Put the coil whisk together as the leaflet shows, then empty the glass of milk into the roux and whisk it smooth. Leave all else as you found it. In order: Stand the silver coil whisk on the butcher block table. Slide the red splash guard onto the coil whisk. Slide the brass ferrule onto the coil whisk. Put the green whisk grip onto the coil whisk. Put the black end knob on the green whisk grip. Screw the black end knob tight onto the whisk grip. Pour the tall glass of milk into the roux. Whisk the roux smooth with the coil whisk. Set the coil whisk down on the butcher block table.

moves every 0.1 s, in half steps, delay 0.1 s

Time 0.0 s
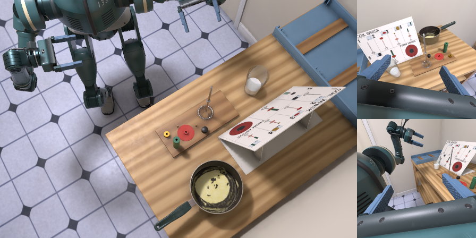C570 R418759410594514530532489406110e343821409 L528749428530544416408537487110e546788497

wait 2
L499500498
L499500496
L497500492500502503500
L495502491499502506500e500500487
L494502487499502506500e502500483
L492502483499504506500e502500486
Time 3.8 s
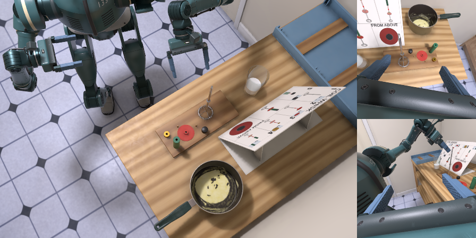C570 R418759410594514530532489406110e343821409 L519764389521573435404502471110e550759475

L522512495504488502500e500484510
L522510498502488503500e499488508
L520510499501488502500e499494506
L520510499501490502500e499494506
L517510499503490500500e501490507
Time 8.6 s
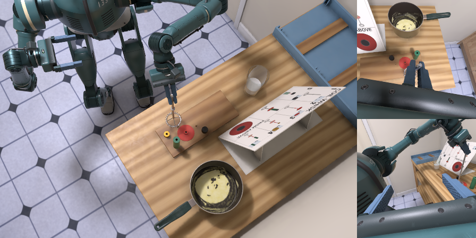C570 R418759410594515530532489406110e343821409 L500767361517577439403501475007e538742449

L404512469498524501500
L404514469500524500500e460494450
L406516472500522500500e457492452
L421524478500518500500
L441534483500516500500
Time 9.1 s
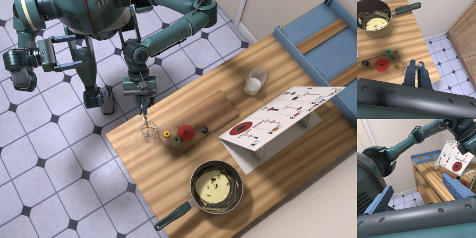C570 R418759410594514530532489406110e343821409 L471771352502577436400501498007e526741433

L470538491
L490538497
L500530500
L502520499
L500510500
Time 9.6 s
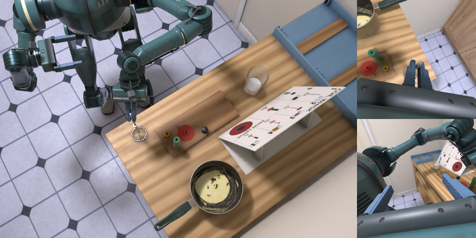C570 R418759410594515530532489406110e343821409 L466779350499577436400501503007e525744430

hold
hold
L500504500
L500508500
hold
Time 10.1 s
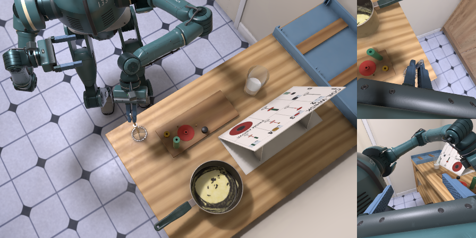C570 R418759410594514530532489406110e343821409 L466781350499577436400501503007e525745430

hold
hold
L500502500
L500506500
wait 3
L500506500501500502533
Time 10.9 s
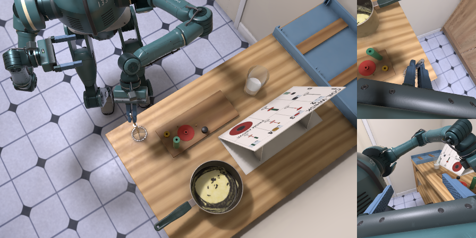C570 R418759410594514530532489406110e343821409 L466782350499577436400501503007e525745430

hold
hold
hold
hold
hold
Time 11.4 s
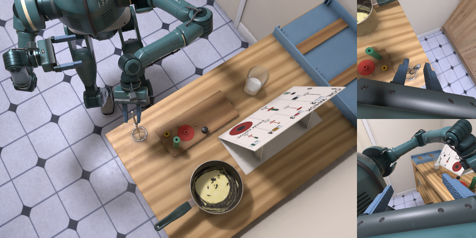C570 R418759410594514530532489406110e343821409 L466783350498577436400500503039e525746430

L501498504
L501496517
L504494538
L509492559
L528504557499496498500e535496541
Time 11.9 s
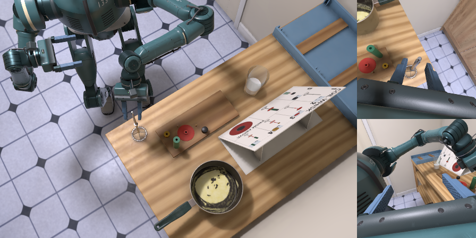C570 R417759410594514530532489406110e343821409 L466782354498577436400500503040e527745432

L554528533497492500500
L574548510496490501500
L583558495494488499500
L587560490494488499500
L585558489494488499500
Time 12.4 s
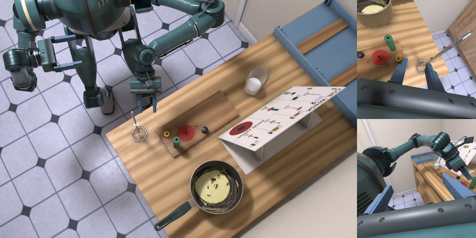C570 R418759410594514530532489406110e343821409 L481790362503575433400500495040e538751444

L587558487494488499500e524526540
L587558487494488499500e521528537
L583554488494488499500e516530530
L579554491494488499500e514524530
L563546493497490500500
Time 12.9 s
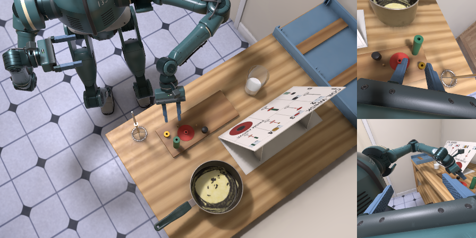C570 R418759410594514530532489406110e342821410 L505806359511571431401501484040e544759455

L543528494497494500500
L523514497497496500500
L507506499500498500500
hold
hold
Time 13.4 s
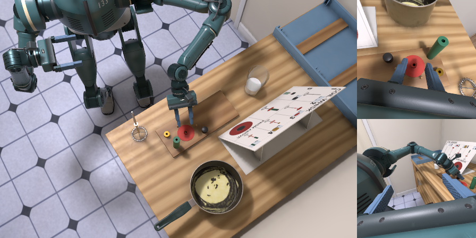C570 R418759410594515530532489406110e343822408 L515813358515570430402500479040e546763458

hold
L501510494
L504522489
L505540481
L505550478
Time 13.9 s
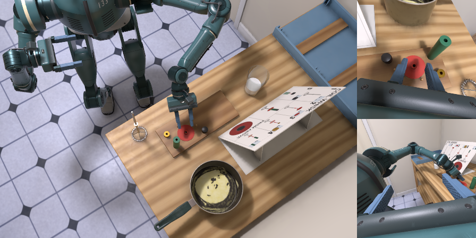C570 R418759410594515530532489406110e343822408 L516816356516570430402500479040e545763457

L504546482
L503538488
L503530495
L500522500
L500512500
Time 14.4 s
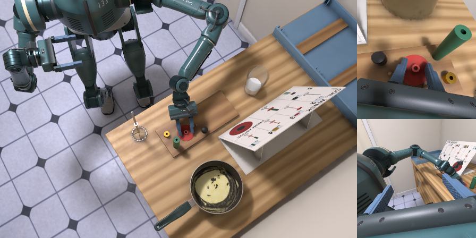C570 R418759410594515530532489406110e343822408 L517827352516570430402501479040e544768453

hold
hold
L501506502502500499460
hold
hold
hold
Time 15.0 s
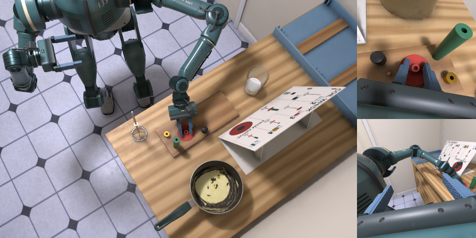C570 R417759410594514530532489406110e343822408 L516827352516569430402500479027e544769452

hold
hold
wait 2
L500492500
L498476501e502484503
L488448507500502500500e502472509
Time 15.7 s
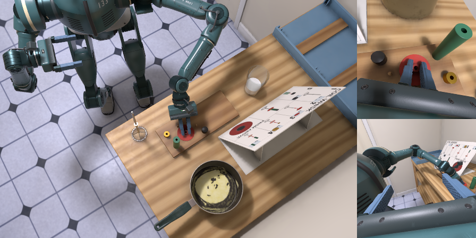C570 R418759410594515530532489406110e343822408 L516826352516570430402501479017e544768453

L472430517500504500500
L454426529500508500500
L442426536500512500500
L436424532500512500500
L433420522500512500500e492462493
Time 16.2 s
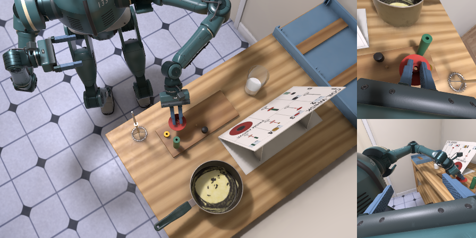C570 R418759410594514530532489406110e343821409 L505808359511569429401501486017e545762456

L433418509501514502500
L435418498503514500500
L440420486500512500500
L448428480500510500500
L462448481500508500500
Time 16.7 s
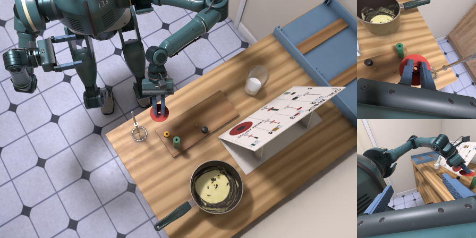C570 R418759410594515530532489406110e343822407 L488786359502570428400500497017e541752451

L477466487500506500500
L491484495
hold
hold
hold
L492492503
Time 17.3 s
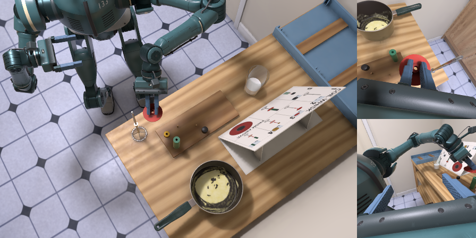C570 R418759410594515530532489406110e343822407 L484779356500570429400500501017e538748446

L483480511
L466462522
L452448530e481462489
L448442531e477456487
L450444530
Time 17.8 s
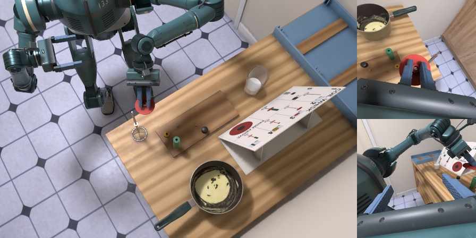C570 R418759410594514530532489406110e343822408 L476770361500570428400500501017e536743445

L462458523
L476472514500500500500
L488486507
hold
hold
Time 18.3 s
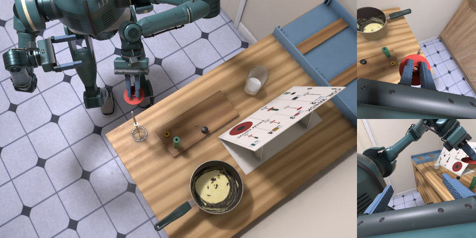C570 R418759410594514530532489406110e343822408 L468762366500570428400500501017e531736443

hold
L500500487
L496500470
L493500449
L493500439
L493500447
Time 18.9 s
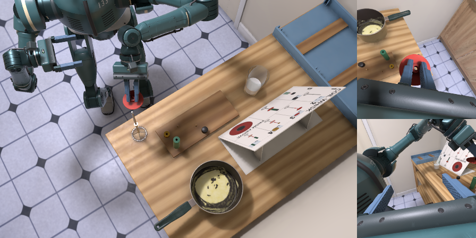C570 R418759410594515530532489406110e343822408 L467762360500570429400500501017e529737439

L496500462
L498502481
L501506494
L500512500
L501514502
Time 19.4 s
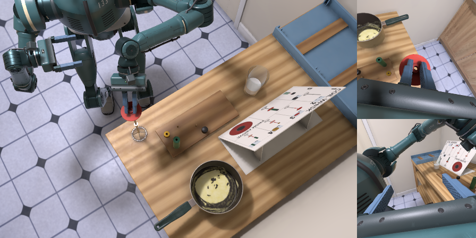C570 R418759410594515530532489406110e343822408 L467762351500570428400500501017e525737434

L500514500
L500514500e501500502
L500512500e501498502
L500508500
L500506500
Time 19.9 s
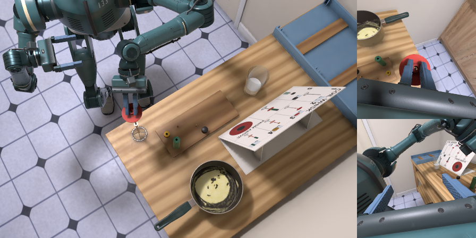C570 R418759410594514530532489406110e343821408 L467766351500570428400500501017e526738435

hold
hold
hold
L500508500
L500520500
L501532502
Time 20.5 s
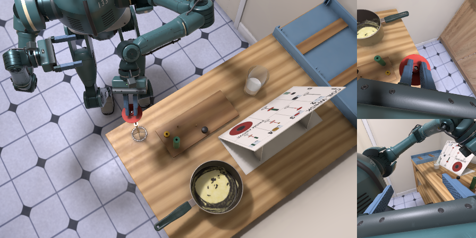C570 R418759410594514530532489406110e343822408 L467768351500570428400500501017e526739434

L501542502
L500558500
L500568500
L500572500
L498570501e503524495
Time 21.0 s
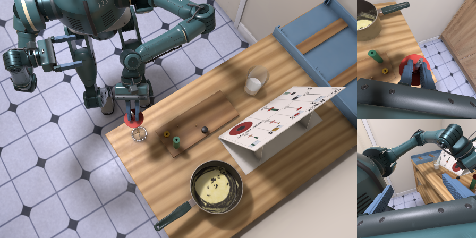C570 R418759410594515530532489406110e343822408 L467783351500570428400501501017e528745433

L498562501
L498550501
L501536502
L500522500
L500512500
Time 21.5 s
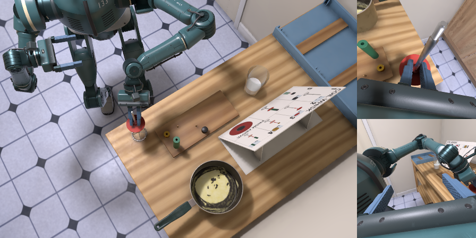C570 R418759410594515530532489406110e343822408 L467796351500570428400501501017e528751432

hold
hold
hold
L500506500501500502523
hold
hold
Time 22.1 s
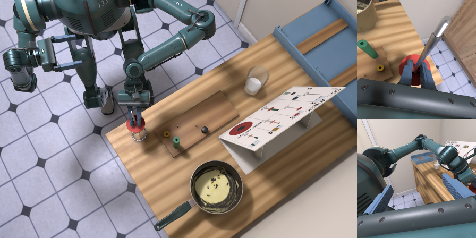C570 R418759410594515530532489406110e343822408 L467796351500569428400500500022e529752432

hold
hold
hold
L499502506
L501494514
L503488533502500499500
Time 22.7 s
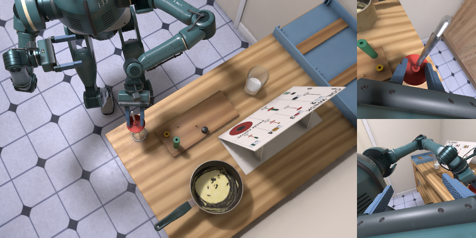C570 R418759410594514530532489406110e343822408 L467797352499569428400500501040e529752433

L503482559
L520492564500494500504e524490534
L552508546500484500500
L576524519500478500500
L587538495502480499500
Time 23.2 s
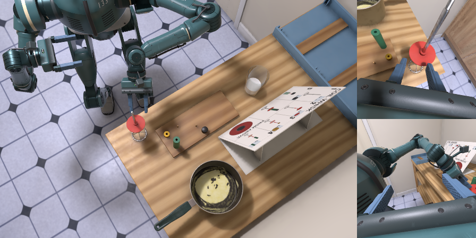C570 R417759410594514530532489406110e343822408 L472795364503569428400500495044e535751440

L581548477502492499500
L569558468500508500500e527532537
L555564467500520500500e522526534
L542562469500528500500
L529552475500528500500
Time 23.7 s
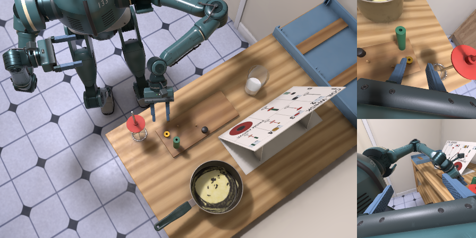C570 R418759410594515530532489406110e343822408 L492809359505570429400500494044e542758450

L519534482500520500500
L511520491500512500500
hold
hold
hold
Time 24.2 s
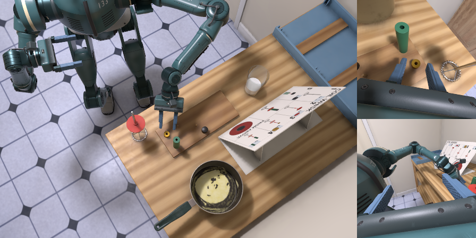C570 R418759410594515530532489406110e343822408 L497817355493570429401501510044e544762452

L498508494
L498516488
L495528481
L494536477
L495536481
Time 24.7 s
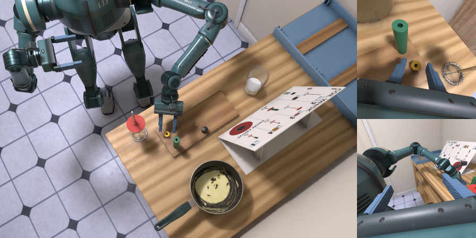C570 R418759410594515530532489406110e343822408 L496823351493570429401501510044e542765448

L498528491
L500522497e497506492
L499518498e496502495
hold
hold
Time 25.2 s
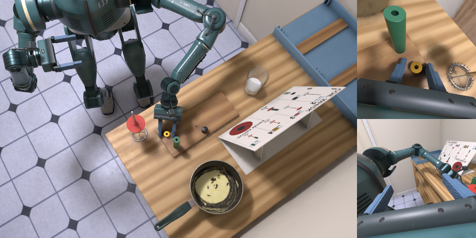C570 R418759410594515530532489406110e343822408 L496828350493570429400501510044e541766446

L500504500500500500460
L500504500500500500460
L503504500500500500460
hold
hold
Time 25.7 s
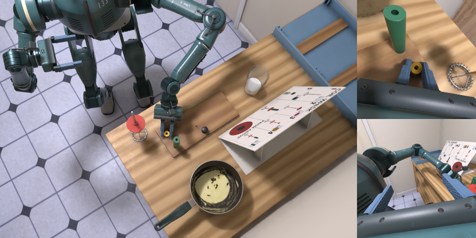C570 R417759410594514530532489406110e343822408 L496828350493569428401500510023e541767447

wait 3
L501490502
L501474502
L494446502
L486426508502498499500
L476412514502496499500e500460503
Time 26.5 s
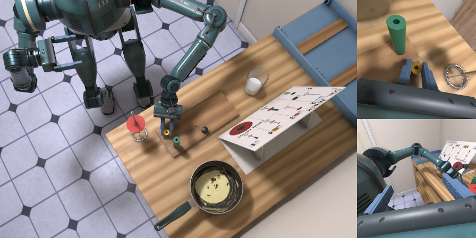C570 R418759410594515530532489406110e343822408 L495822350493569428401500510023e541764448

L466406519500496500500e496454501
L462406520500496500500e496456501
L463408521500496500500e490458497
L463406521500496500500
L462406523500496500500
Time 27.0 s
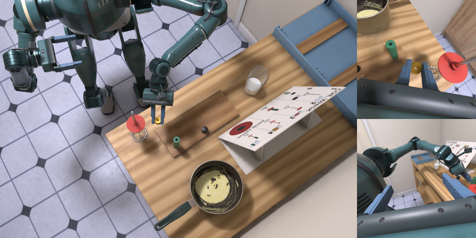C570 R418759410594514530532489406110e343822408 L487797355496570428400500506023e540753448

L462406520500496500500
L462408520500494500500e478448492
L465412520
L468418518502496499500
L477440513
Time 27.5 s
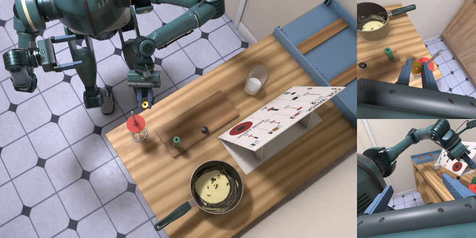C570 R418759410594514530532489406110e343822408 L476772361498569428400500502023e536740446

L486464508500498500500
L494484505
hold
hold
hold
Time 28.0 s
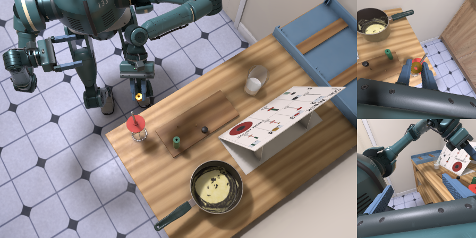C570 R418759410594514530532489406110e343822408 L473763363500570428400500501023e533736445

L494498487
L487496474
L478496459
L472496448498500501500
L476498453497500502500
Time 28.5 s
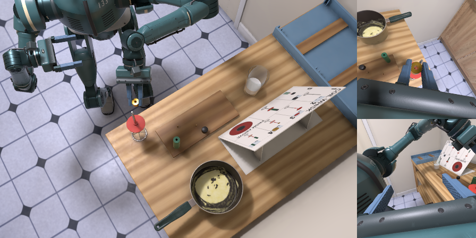C570 R418759410594515530532489406110e343822408 L469762355499570428400500501023e527735439

L484502470
L492506486
L498508497
L500510500
L503512500e502500503
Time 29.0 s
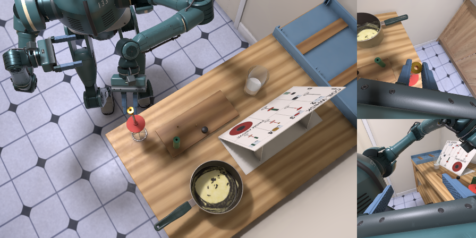C570 R418759410594515530532489406110e343822408 L466764351499569427400499501023e525736436

L502514499e502500503
L500514500
L498512501
L500510500
L500506500
